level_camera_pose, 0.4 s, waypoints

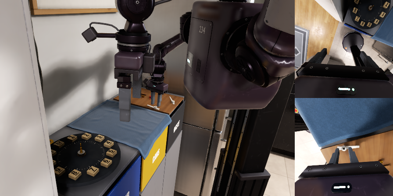R 72 513 1098, 0 100 0, -80 0 61, 29. L -25 211 447, 0 100 0, 15 0 99, 110. Base. Camera 553, 2 40 91, 100 -5 0
R518628524500600500420500561029 L494553362500600500515500599110 B500500500

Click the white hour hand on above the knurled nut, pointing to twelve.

R518632524500600500421500561029
